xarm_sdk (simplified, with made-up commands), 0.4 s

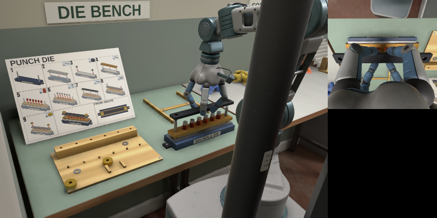R 410 -62 112, 0 1 -100, 59 81 1, 39, tips 0 -29 156, 30 0 157, 0 29 157, -29 0 157. Base. Camera -296 411 514, 81 -37 -44, -40 -92 4
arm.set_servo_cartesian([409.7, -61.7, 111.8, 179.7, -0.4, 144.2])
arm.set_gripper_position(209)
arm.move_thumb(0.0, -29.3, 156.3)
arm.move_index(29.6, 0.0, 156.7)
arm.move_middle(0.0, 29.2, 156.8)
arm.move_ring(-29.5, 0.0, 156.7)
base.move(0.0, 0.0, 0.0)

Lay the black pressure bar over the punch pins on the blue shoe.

arm.set_servo_cartesian([409.8, -61.8, 92.5, 179.7, -0.4, 144.2])
arm.set_gripper_position(131)
arm.move_thumb(0.0, -13.3, 149.6)
arm.move_index(4.7, 0.0, 144.4)
arm.move_middle(0.0, 3.2, 144.2)
arm.move_ring(-4.5, 0.0, 144.3)
